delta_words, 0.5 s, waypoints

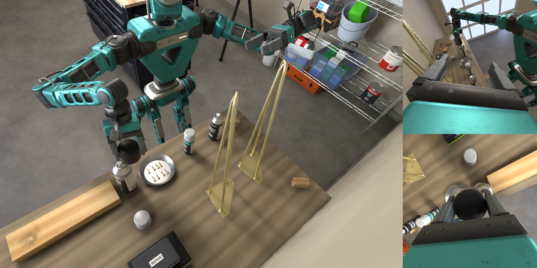R -174 644 395, 11 95 -29, -94 0 -34, 66. L 228 467 738, -86 27 -43, -30 41 86, 94. Camera 871, 6 80 60, 100 -8 0

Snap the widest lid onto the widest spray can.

R left 36 down 6 near 14 ccw 1 close 10
